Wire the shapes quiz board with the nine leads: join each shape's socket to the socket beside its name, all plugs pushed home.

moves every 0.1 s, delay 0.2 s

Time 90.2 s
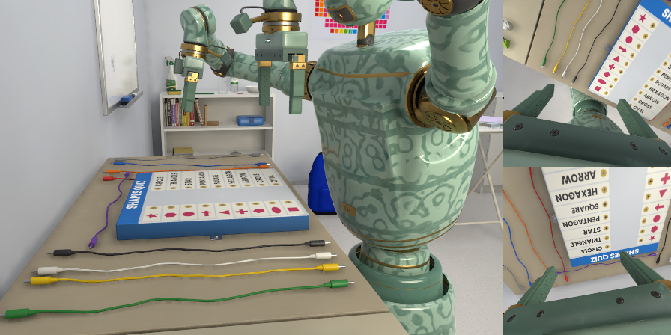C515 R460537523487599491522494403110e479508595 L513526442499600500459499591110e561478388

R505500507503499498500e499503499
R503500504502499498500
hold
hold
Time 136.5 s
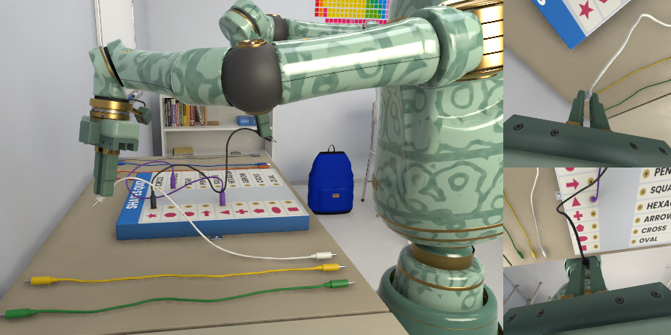C515 R504539469513599504468501595010e513489537 L439560427492599489581500442010e503509391

R471490540493481516500e513522546 L525500517515479492500
R470495541491481515500 L524499517516479493500
R470499542490481514500 L525499517517479494500
R470502541489482513500 L526500517517479495500
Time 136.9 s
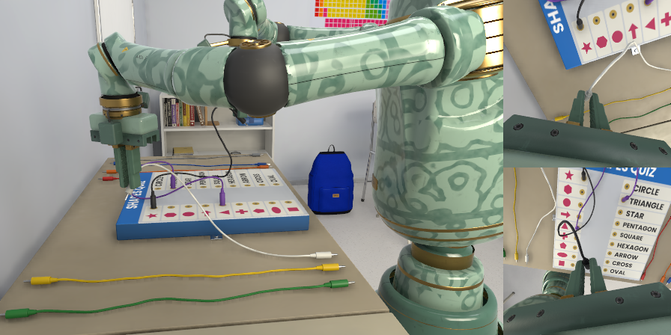C515 R491535487490599492442501582010e519497558 L449559435503599512595501470011e505510383

R470507541489482513500 L526500518517480497500
R470512542488482512500 L526501518517480498500
R472520539487482511500 L525505519517479499500
R475529534486483510500e529545510 L523510520518479501500
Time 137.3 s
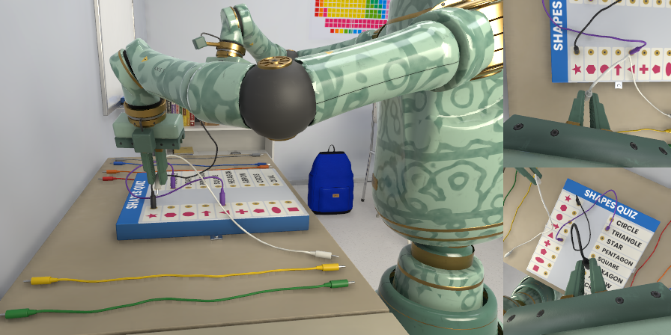C515 R477537506477592469421501562010e531516573 L460560443499593537600500501011e512516371

R480540526486484509500 L514520518518480503500
R485549517486484508500 L503527517517480504500
R490552505487485506500 L491522525516480505500
R493551494487486505500 L484514534514482506500
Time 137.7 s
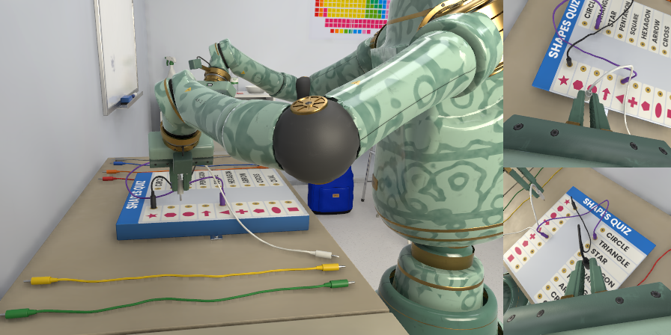C515 R467554518476580445408500540010e543534575 L465568451481580557595500532011e521528363

R492538475488488504500 L483506534508489504500
R491521458491490503500 L486501527503496502500
R492509456495494501500 L492500515
R494501466 L498500505
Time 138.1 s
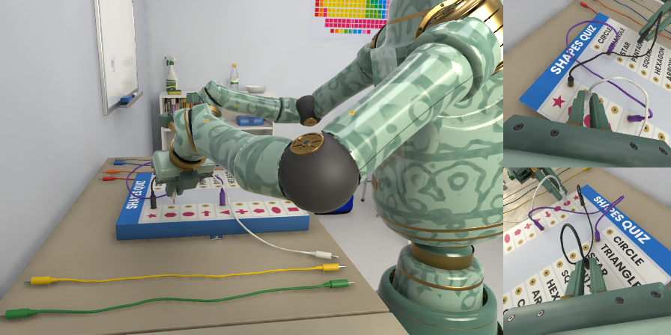C515 R463571510484568429402500521010e542544564 L458572464467571562588499548011e520536371

R498498482
R500499494
hold
hold
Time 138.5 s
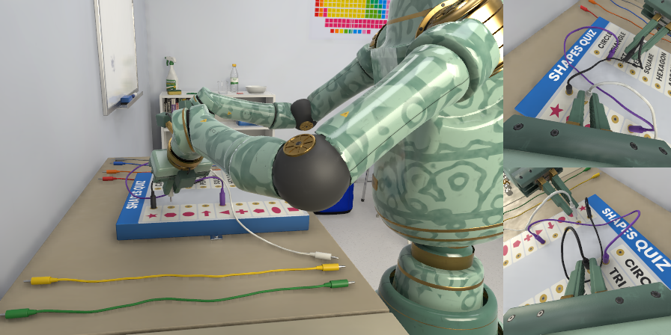C515 R462572500485567427402500520010e539545559 L458572466466570562588500548011e520536373

hold
hold
hold
hold
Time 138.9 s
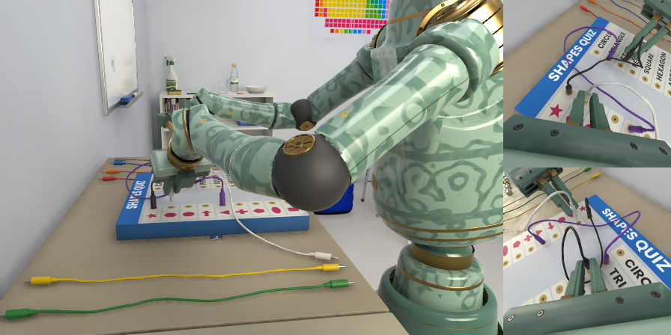C515 R462572500485567427402500520010e539545559 L458572465466570562588500548011e520536373

R500502501 L500503500
R500505502 L500507500
R500506501 L501507500
R501505500 L501506500
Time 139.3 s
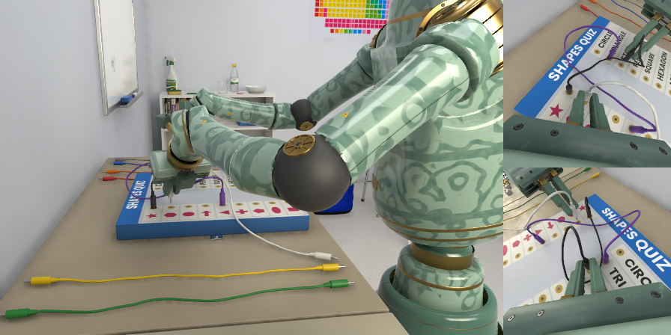C515 R461573501485567427402500520010e539545559 L457573465466570562588500548011e520537373

R501505500 L501506500
R501505500 L501505500
R501504500
hold
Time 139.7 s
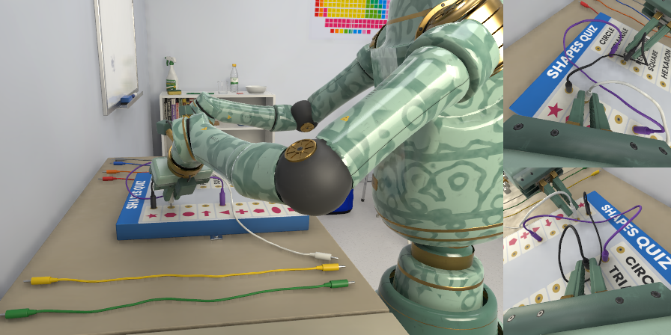C515 R461575501485567427402500520010e540546558 L457576466466570563588500548011e521538373

hold
R501505500 L501506500
R501510500 L501510500
R501511500 L501511500
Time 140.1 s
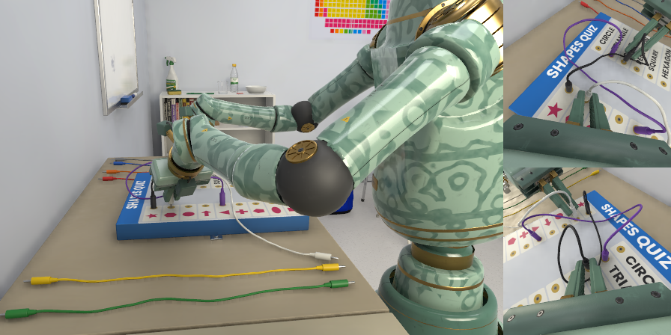C515 R461576501485567427402500520010e540547558 L457577466466570563588500548011e521538373

R501512500 L501513500
R500510500 L501512500
L501508500
R500503500 L501503500
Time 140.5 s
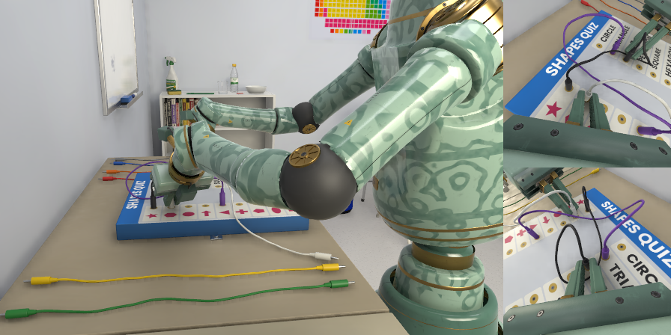C515 R461578501484566426402500520010e540547557 L457578465465569563588500548011e522539374

R501499500 L501499500
R501500500 L501500500
R501502500 L501502500
hold
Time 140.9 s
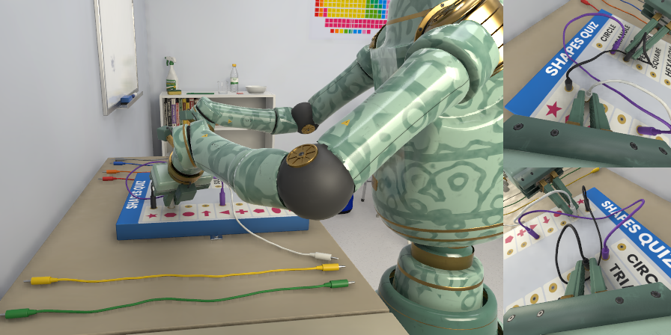C515 R461578501485567427402500520010e540547558 L457578466466570563588500548011e521539374

hold
R500502500500499500511 L501502500499500499511
hold
R500501500
